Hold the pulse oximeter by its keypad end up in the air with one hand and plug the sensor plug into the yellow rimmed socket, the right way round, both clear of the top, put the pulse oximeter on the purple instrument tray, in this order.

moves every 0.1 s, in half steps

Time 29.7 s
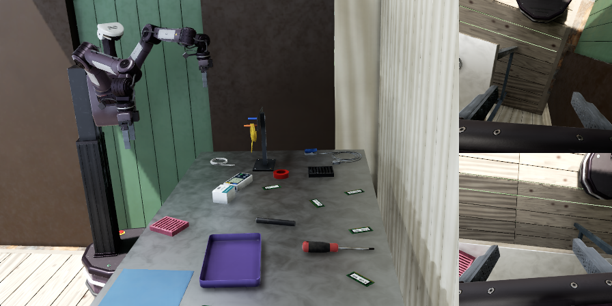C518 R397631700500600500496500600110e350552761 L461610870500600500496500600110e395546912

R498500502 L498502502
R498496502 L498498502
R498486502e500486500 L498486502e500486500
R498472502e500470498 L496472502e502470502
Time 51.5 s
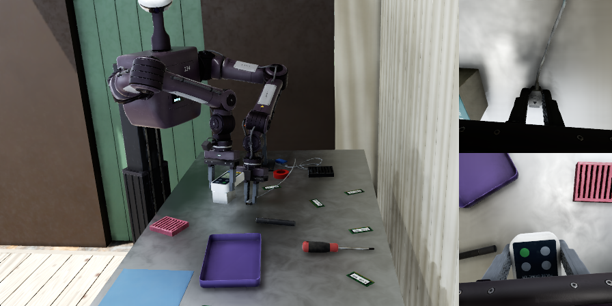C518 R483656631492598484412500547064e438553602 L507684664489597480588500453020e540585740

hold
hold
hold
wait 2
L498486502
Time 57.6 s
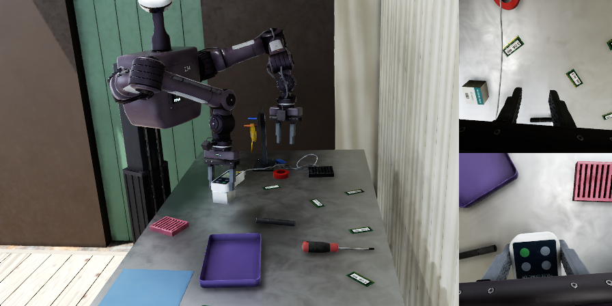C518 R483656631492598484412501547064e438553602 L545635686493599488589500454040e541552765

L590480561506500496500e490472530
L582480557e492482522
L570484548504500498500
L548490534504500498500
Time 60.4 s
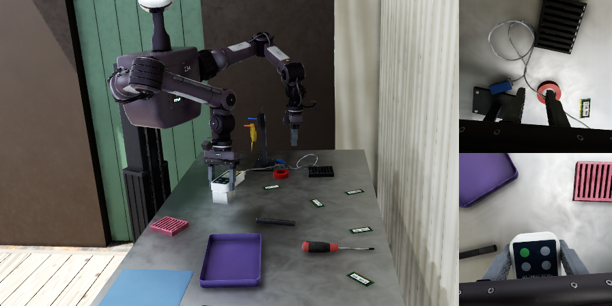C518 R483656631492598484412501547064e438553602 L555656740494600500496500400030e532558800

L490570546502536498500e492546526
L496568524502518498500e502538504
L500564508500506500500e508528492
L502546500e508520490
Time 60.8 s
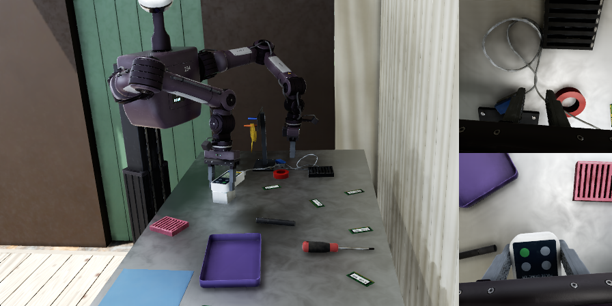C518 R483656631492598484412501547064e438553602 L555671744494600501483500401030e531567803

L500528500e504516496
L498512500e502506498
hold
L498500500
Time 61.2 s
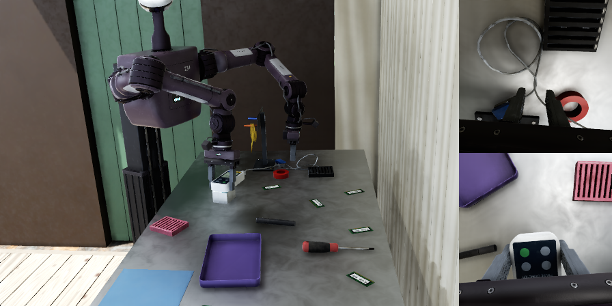C518 R483656631492598484412501547064e438553602 L555673744494600501484500401030e532568802

hold
L498504502
L498514502500500498500
L496528502500500496500e502518502
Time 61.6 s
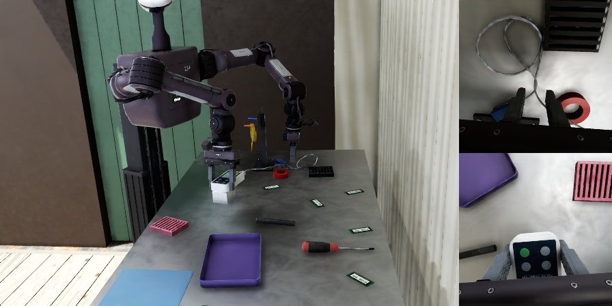C518 R483656631492598484412501547064e438553602 L555675744495600501483500401030e532569802

L494542502498500494500
L492550502498500494500
L494540500
L496524500
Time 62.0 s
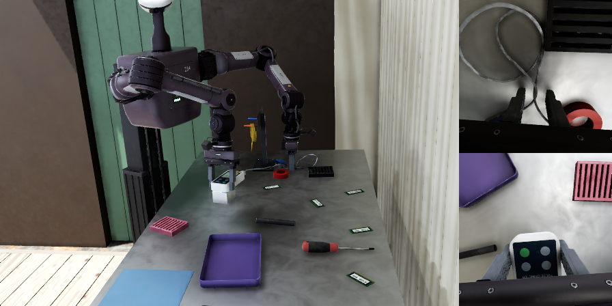C518 R483656631492598484412501547064e438553602 L554684744498600501484500401030e533573801

hold
hold
L500500500500500500470
L500502500
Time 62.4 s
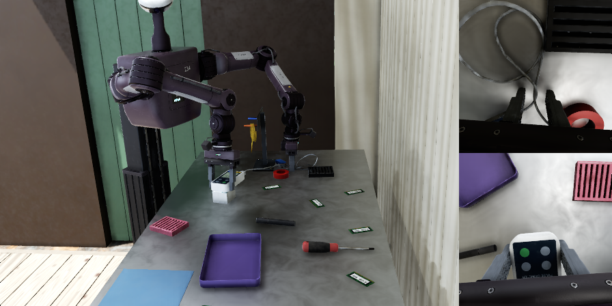C518 R483656631492598484412501547064e438553602 L554684744498600501484500401030e533573801

hold
hold
L498500502
hold
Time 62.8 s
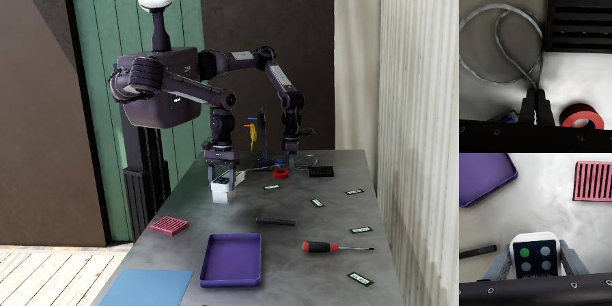C518 R483656631492598484412501547064e438553602 L554684744498600501484500401003e533573800

hold
L498494502
L496486504
L494470506
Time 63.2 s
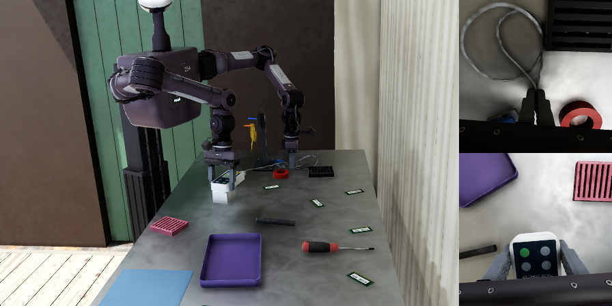C518 R483656631492598484412501547064e438553602 L553682745498600501483500401003e532573801

L494454510
L496438508
L494426504
L496416498
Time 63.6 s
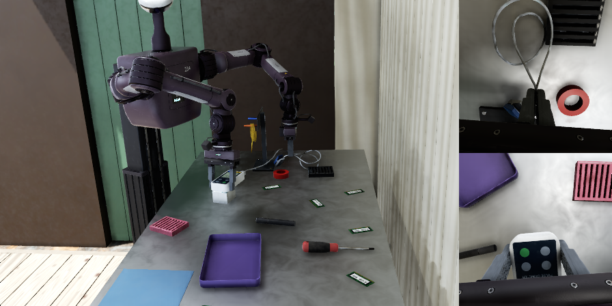C518 R483656631492598484412501547064e438553602 L553667746498600500483500401003e528570807

L498412496
L498416496
L498428496e498480500
L498450496e500480500
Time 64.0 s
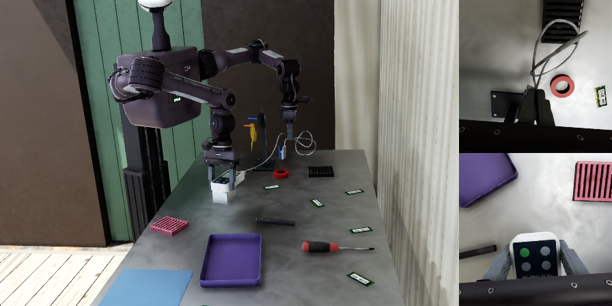C518 R483655631492598484412501547064e438553602 L553649745498600500484500401003e526567810

L498472498e500484500
L498488500
hold
hold
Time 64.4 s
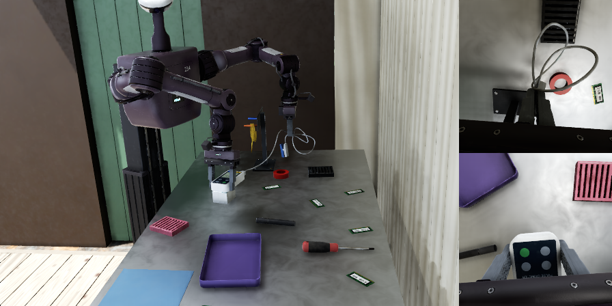C518 R483656631492598484412501547064e438553602 L553647744498600501483500401003e526565810

hold
hold
hold
hold
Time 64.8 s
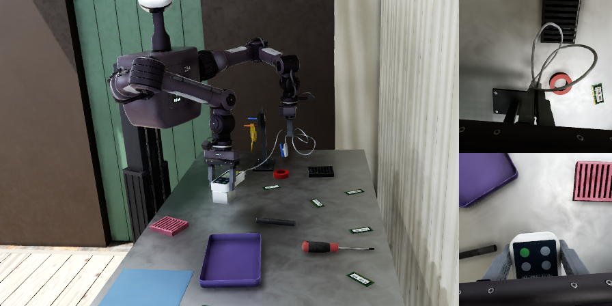C518 R483656631492598484412501547064e438553602 L553647744498600501483500401003e526565810

hold
hold
hold
hold
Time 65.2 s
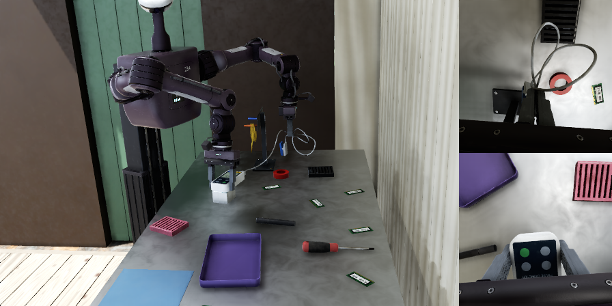C518 R483656631492598484412501547064e438553602 L553647744498600501483500401003e526565810

hold
hold
hold
hold
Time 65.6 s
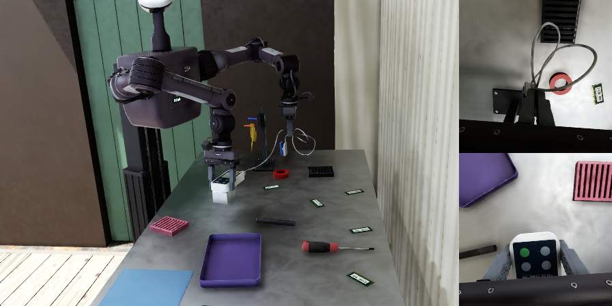C518 R483656631492598484412501547064e438553602 L553647744498600501483500401003e526565810

hold
hold
hold
hold
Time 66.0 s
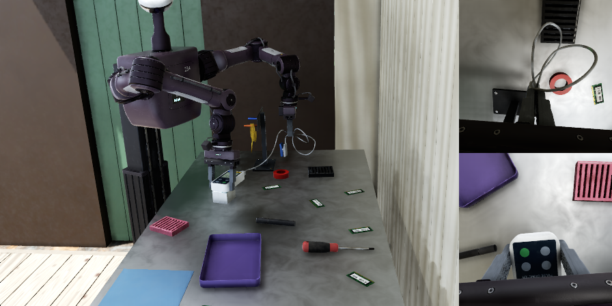C518 R483656631492598484412501547064e438553602 L553647744498600501483500401003e526565810

hold
hold
hold
hold
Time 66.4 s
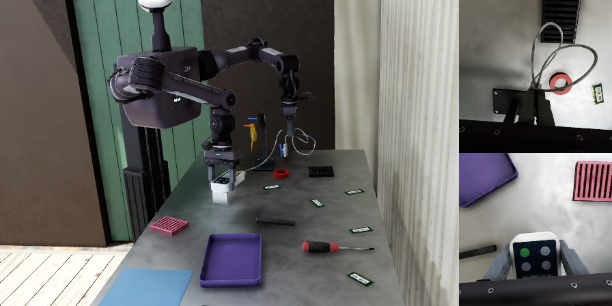C518 R483656631492598484412501547064e438553602 L553647744498600501483500401003e526565810

hold
hold
hold
hold
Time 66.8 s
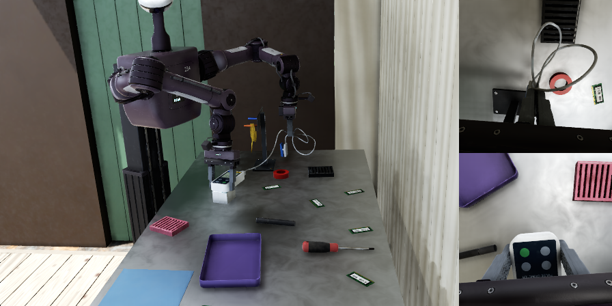C518 R483656631492598484412501547064e438553602 L553647744498600501483500401003e526565810

hold
hold
hold
hold
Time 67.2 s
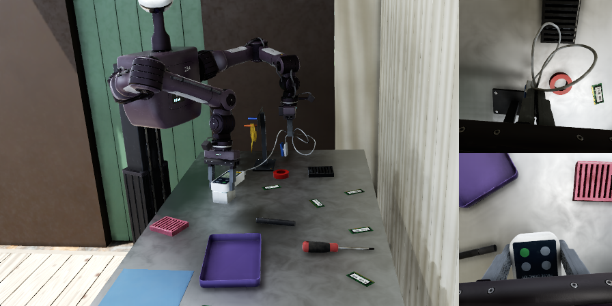C518 R483656631492598484412501547064e438553602 L553647744498600501483500401003e526565810

hold
hold
hold
hold
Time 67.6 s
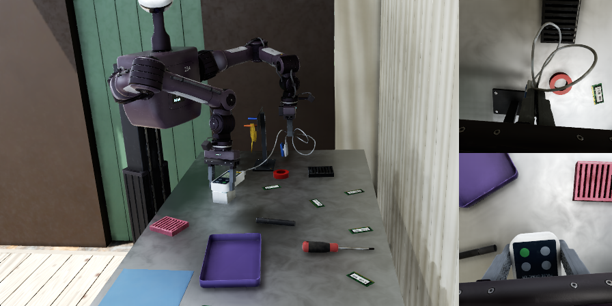C518 R483656631492598484412501547064e438553602 L553647744498600501483500401003e526565810

hold
hold
hold
hold
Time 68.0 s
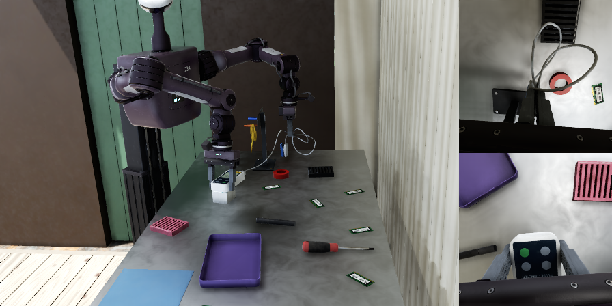C518 R483656631492598484412501547064e438553602 L553647744498600501483500401003e526565810

R498500490500498500500 L494500492
R496502476500496500500 L486502478
R496504452500494500500 L476502458
R496506430502490498500e462496486 L468500440e528478456
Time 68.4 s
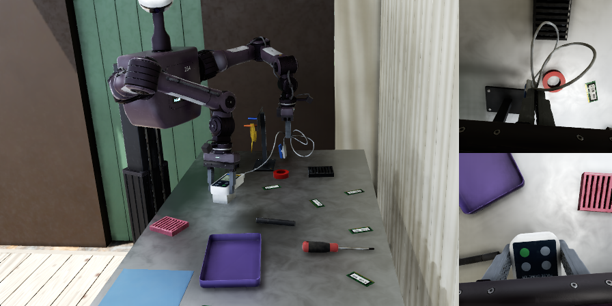C518 R483656623492598483410500543064e435553601 L549647738498600501484500401003e529564806

R497506412502486498500 L463500424e536468438
R497506402500486498500 L459500416e538472428
R499510400500486500500 L455502414e535472420
R501512400500484500500 L453502414e529466414
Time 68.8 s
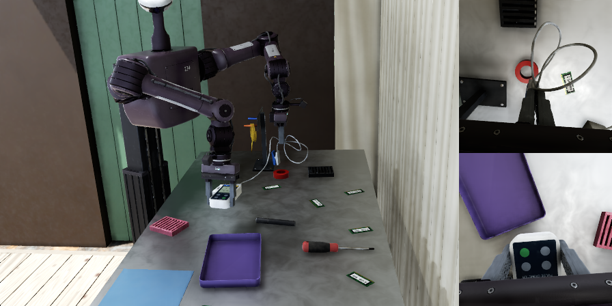C518 R483659601494598484406500533064e426553598 L540647719498600501484501401003e537557790

R503510400500484498500e476520490 L457500414e523468408
R505512400500486498500e480526490 L457500414498500500500e519480408
R507516400500486500500e492532492 L457502414
R509516400498486500500e500534494 L457502416
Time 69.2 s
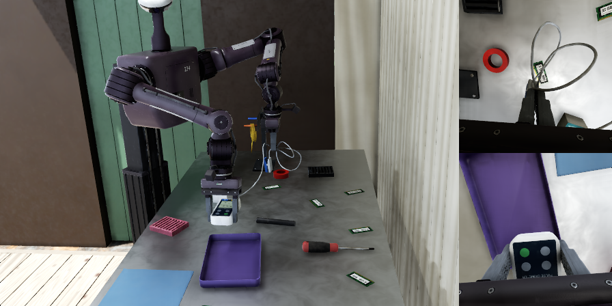C518 R485662579496598483402500522064e422558596 L531647699498600501484500401003e541552770

R511516402498486498500 L457500414
R513516404500484498500e524526502 L457502416
R515522410500486500500e538534506 L459508422
R517526418498488500500 L462512430
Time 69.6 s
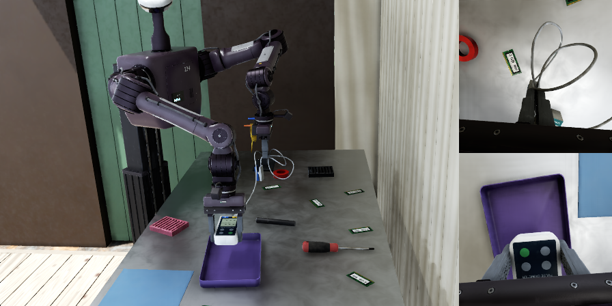C518 R488667557498598483401500512064e427565596 L522648680498600501484500401003e541553749

R512530438498490498500 L472520446
R508532460498492498500 L482528464
R504528482 L490526482
R502518498e514526506 L496520496
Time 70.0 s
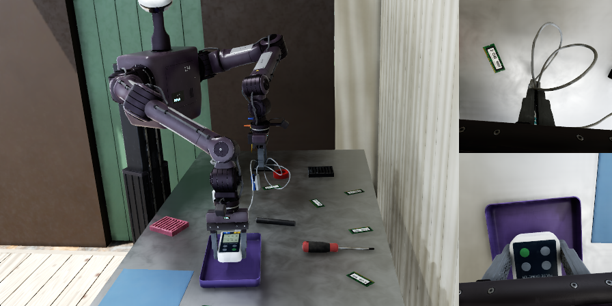C518 R489673549499598482400500507064e433571598 L519653673498600501484500401003e539556738

R500508504500500500500e506518500 L500512502
hold
R500500504
hold
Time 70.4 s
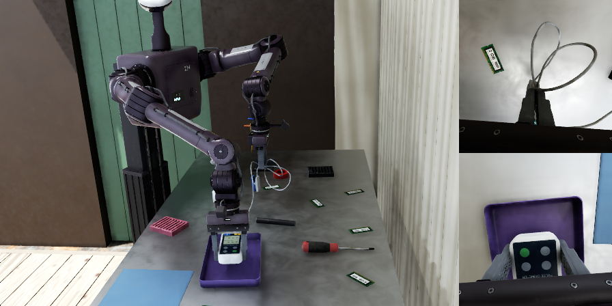C518 R489674549499598482400500507064e434573598 L519654673498600500484500401003e539557738

hold
hold
R500498506 L500502504
L500502506
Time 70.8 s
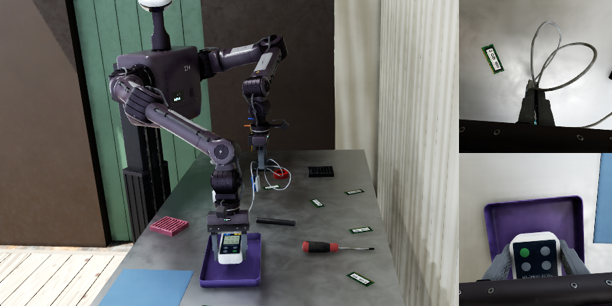C518 R490674549499598482400500507064e434573598 L519654673498600500484500401003e539557738

hold
L500500504
hold
hold
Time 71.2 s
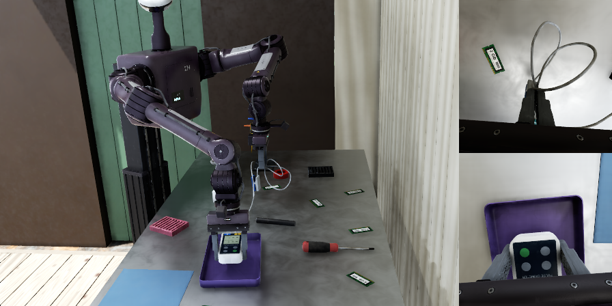C518 R490674549499598482400500507064e434573598 L519654673498600500483500401003e539557738

hold
hold
hold
R498502504 L502512502
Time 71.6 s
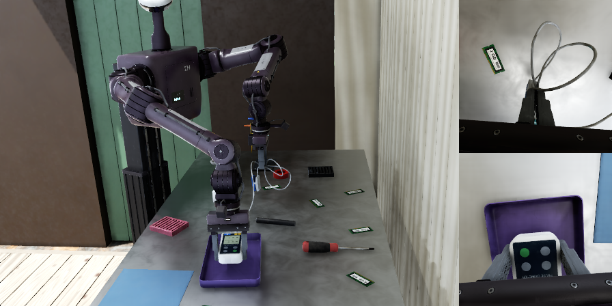C518 R490674549499598482400500507064e434573598 L519654673498600500484500401003e539557738

R498506504 L506524502
R500512502 L514540498
R500516502 L524552494498502498500
R500520504 L536558492
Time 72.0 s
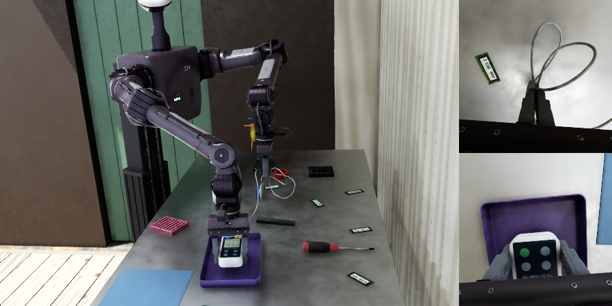C518 R489678549499598482400500507064e435575599 L523664672499600500483500402003e539561737

R500522504 L544556490
R500518504498500500500 L542558490
R498514504 L538558490
R498512504 L528552492
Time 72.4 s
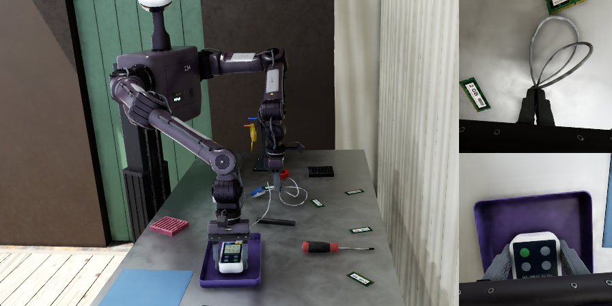C518 R489682549499598481400500507064e436578599 L533676669498600500483500402003e539568733

R500508502 L518546496
R500504502 L510534496e494516484
R498502504 L506520500500500500500
L502508502
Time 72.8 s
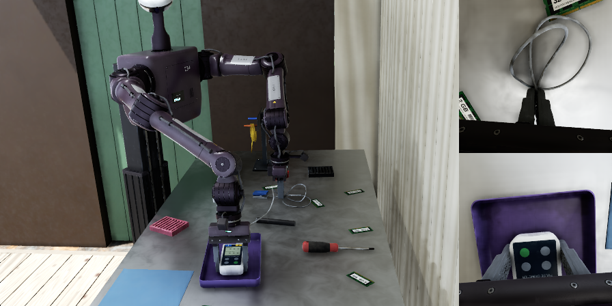C518 R490683549499598481400500507064e436579600 L535683668499600500483500402003e537572730

hold
hold
hold
R500500502500500500519 L498500502500500500521
hold
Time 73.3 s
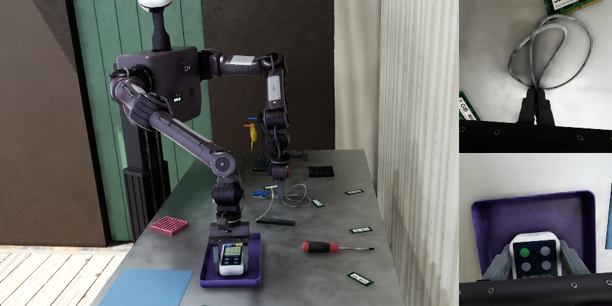C518 R490683549499598481400500507064e436579600 L535683668498600500483500402003e537573730

R498500504
hold
hold
hold
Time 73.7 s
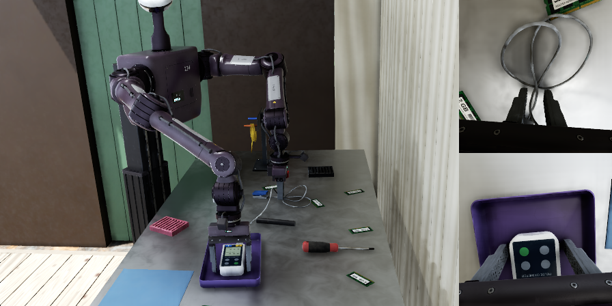C518 R490683549499598481400500507083e436579600 L535683668499600500483500402024e537572730

L500500502
R498492504 L500492502
R498482506 L500478502
R500464506 L500456502
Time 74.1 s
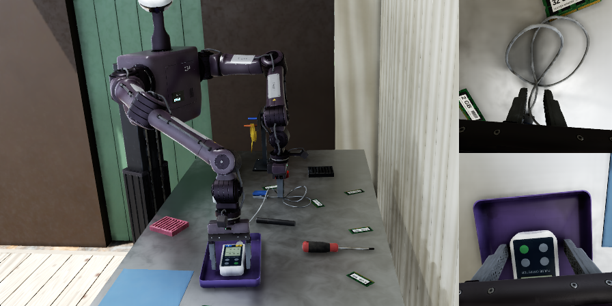C518 R489680549499598481400500507083e435578599 L535679668499600500483500402024e538571731

R502446510 L500432502
R500430512 L498412504
R498420514 L498398504
R498420514 L500400504e498442518
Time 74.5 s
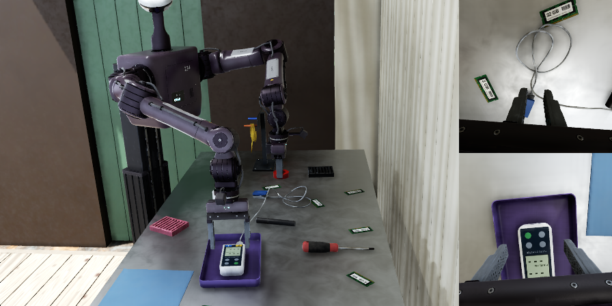C518 R490664552499598481400501507083e430569597 L535659668499600500483500402024e539561736

R500430512e490460500 L500414502e494448512
R500452508 L500440502
R500472506 L500464502
R500488504 L500484502
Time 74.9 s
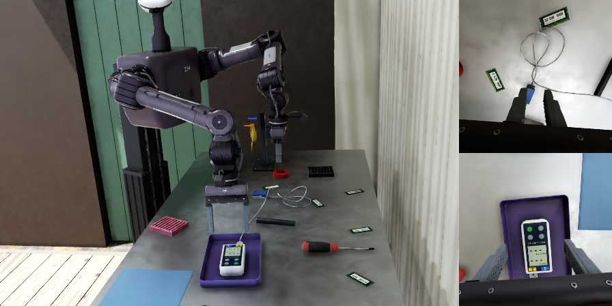C518 R490655553499598481400500507083e428563596 L535647668499600500483500402024e538553738

hold
hold
hold
hold
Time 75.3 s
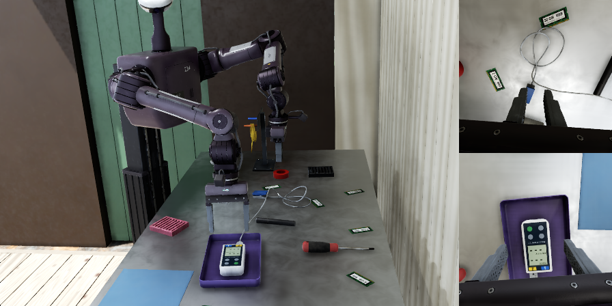C518 R490655553499598481400500507083e428563596 L535646668498600500483500402024e538552738

hold
hold
hold
hold
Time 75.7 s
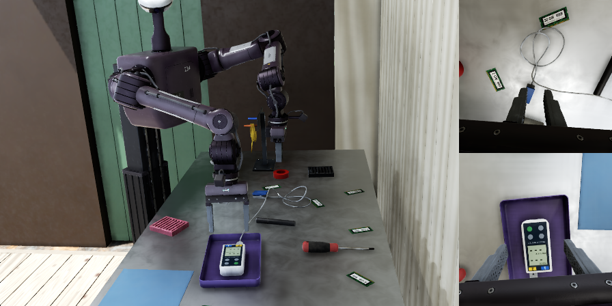C518 R490655553499598481400500507083e428563596 L535646668498600500483500402024e538552738

done
